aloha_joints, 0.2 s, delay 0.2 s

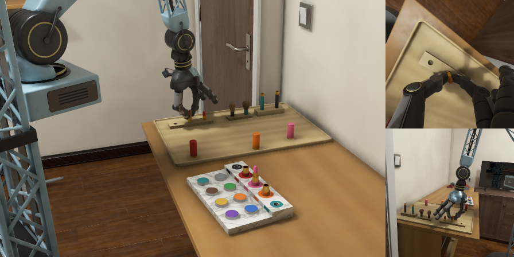R joints -3 42 0 127 13 5 -20, 588 27 56, 12 2 -99, 98 15 12, 5, tips 0 -15 175, 30 114 166, 0 13 178, -30 113 166. Torso joints 609. Camera -374 -1220 690, 56 72 -41, 78 -63 -4
[-0.044, 0.725, -0.002, 2.218, 0.233, 0.084, -0.342, 0.03, 0.000, -0.015, 0.175, 0.030, 0.114, 0.166, 0.000, 0.013, 0.178, -0.030, 0.113, 0.166, 0.609]

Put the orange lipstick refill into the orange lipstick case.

[0.034, 0.602, -0.011, 2.271, 0.214, 0.156, -0.402, 0.00, 0.000, 0.017, 0.156, 0.030, 0.101, 0.174, 0.000, -0.035, 0.145, -0.030, 0.101, 0.173, 0.609]
